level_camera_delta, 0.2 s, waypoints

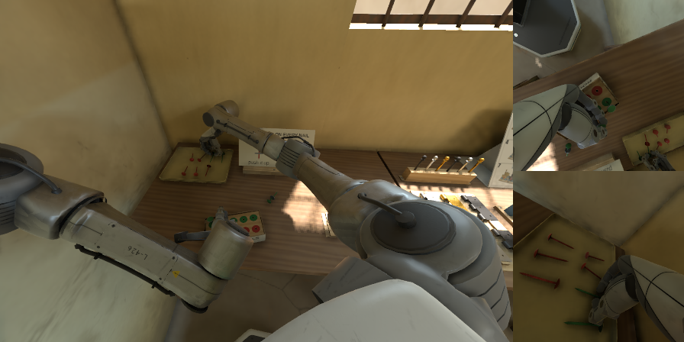R -196 552 694, 11 99 -6, -93 12 34, 4, tips 17 36 122, 19 66 123, 7 47 80, -11 43 71. L -101 478 327, -19 21 96, -4 -98 21, 2, tips 17 -40 134, 26 -58 135, 7 -58 135, -12 -47 60. Base. Head -34 43. Camera 1392, 0 69 73, 100 0 0

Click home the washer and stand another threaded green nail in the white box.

R500500500500501500496t501505500i500496500m500500500r500500500 L501501501498500499498t500495499i499502499m500502499r500501500 B500500500 E502500
